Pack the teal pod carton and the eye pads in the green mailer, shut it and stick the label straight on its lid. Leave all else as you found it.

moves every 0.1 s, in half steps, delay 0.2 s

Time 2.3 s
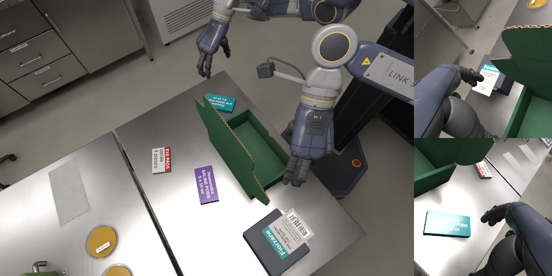C564 R495651388503600498431501427094t515492624i524599625m506602625r490540566l479539560e538652457 L535629297493600501513500599096t515512623i524395624m506394625r490460566l478461559e609591283

R482528464476470466500t500505500m500497500 L575524409508502552500e661556415
R480526466474468464500t500504500i500499500r500500499l500500499 L575526409508502552500e671576435
R478524468474468464500t500513501i500494501m500492500r500500497l500500498 L571526413508502550500e666590463
R480526468476472468500t500504500i500498500m500498500r500500499l500500499 L557520432506502540500e636582487
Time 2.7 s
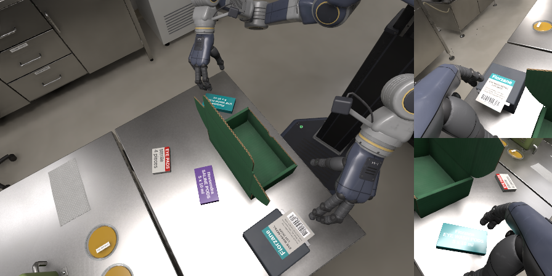C564 R492657379531594484451501413078t515500624i523592625m506594625r490540566l479539560e535657451 L549634277456589507515500599096t515512623i524395624m506394625r490460566l478461559e638599263

R488530470480478474500t500498500i500501500m501500500r500500501 L540512454502502526500
R496530480486486482500m500503500l500500501 L522506474500500514500
R502524490494492492500
R504514498498496498500m500501500 L504500500
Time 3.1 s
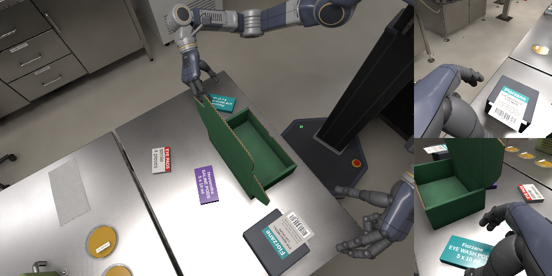C564 R489663372555581478469495405072t515504625i524591626m506591625r490540565l479539559e529658441 L558638263435575511517500599096t515512623i524395624m506394625r490460566l478461559e668616258

hold
hold
hold
hold
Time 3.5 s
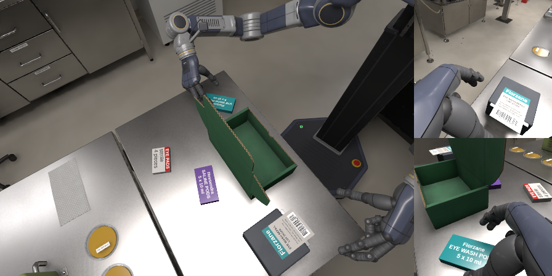C564 R489666372557579478471494404076t515501625i524592626m506592625r490540566l479539560e528659439 L559638263434574511517500599096t515512623i524395624m506394625r490460566l478461559e670617259

hold
hold
R504498500
hold
R504498502
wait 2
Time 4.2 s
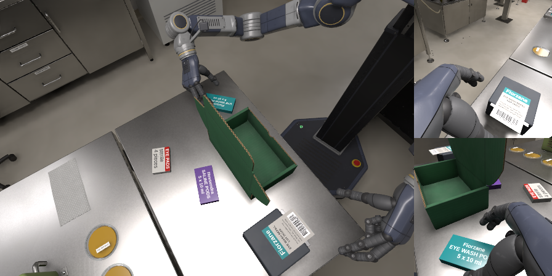C564 R489666372557579478471494405076t515501625i524592626m506592625r490540566l479539560e528659439 L559638263434574511517500599096t515512623i524395624m506394625r490460566l478461559e670617259

R504504498
R508510498t500499500i500501500
R514522498t500504500i500499500m500497500r500500499l500500499
R518532496500502500500t500502500i500498500m500499500r500501500l501500500
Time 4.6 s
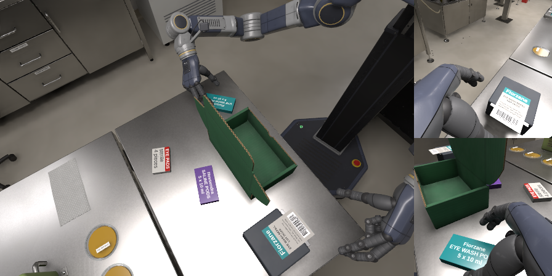C564 R490666371557579478471494405076t515501625i524592626m506592625r490540566l479539560e529660439 L559638263434574511517500599096t515512623i524395624m506394625r490460566l478461559e670617259

R520536494t500503500i500499500m500498500
R520534496t500499500i500499500m500501500r500500501e518518502
R514526498t500504500i500499500m500498500r500500499
R510516498t500499500m500501500r500499500 L504500502
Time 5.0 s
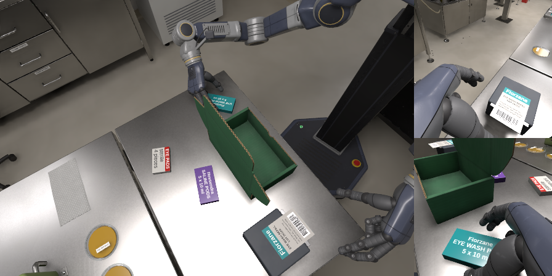C564 R493674370557579477470494405073t515503625i523591626m506591625r490541566l479539560e533664439 L559638263434574511517500599096t515512623i524395624m506394625r490460566l478461559e670617259

Rm500501500
Rm500501500
Rt500503500i500497500m500495500
Rt500510500i500489500m500488500r500501500
Rm500488500
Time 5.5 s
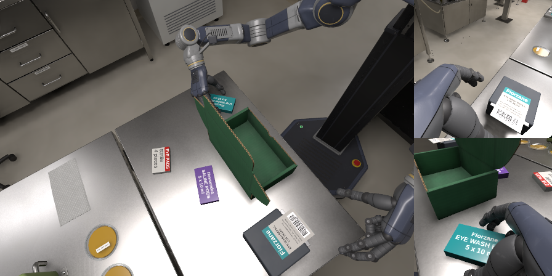C564 R495677370557579477470494405073t515503625i523590626m506591625r490540566l479539560e535667440 L559638263434574511517500599096t515512623i524395624m506394625r490460566l478461559e670617259

Rt500510500i500489500m500488500 L502498500
R502500502t500509500i500496500m500495500
Rt500499500i500500499m500499500
Rt500505499i500498499m500497499r500500499l500500499
